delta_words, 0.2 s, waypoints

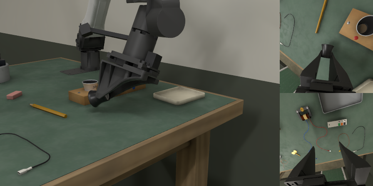R -389 121 454, 2 100 -1, 77 -1 64, 75. L -76 206 678, -34 91 -22, 45 36 82, 27. Camera 248, 0 29 96, 100 0 0

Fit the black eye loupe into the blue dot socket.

R right 0 L left 3 down 1 near 2 tipaway 9 ccw 12 tipleft 5 close 9
